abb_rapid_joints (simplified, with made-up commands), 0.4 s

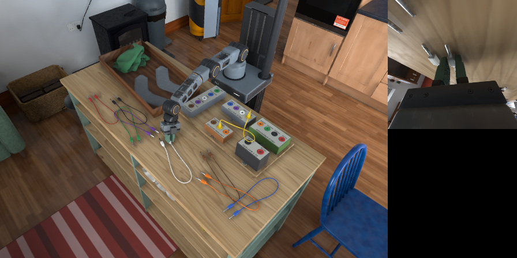R joints -6 74 31 10 57 -71, 757 103 22, 30 17 -94, -92 31 -23, 15. Torso joints 478. Base. Camera 1367 851 1171, -49 -46 -74, -69 72 1
MoveAbsJ [-6.3,74.4,30.8,9.5,56.8,-70.8], v10, fine, tool0;
g_MoveTo 15.0;
Set_torso [478.0];
Set_base [0.0,0.0,0.0];

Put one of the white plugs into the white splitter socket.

MoveAbsJ [-6.2,72.2,33.7,9.7,56.8,-71.7], v30, fine, tool0;
g_MoveTo 0.0;
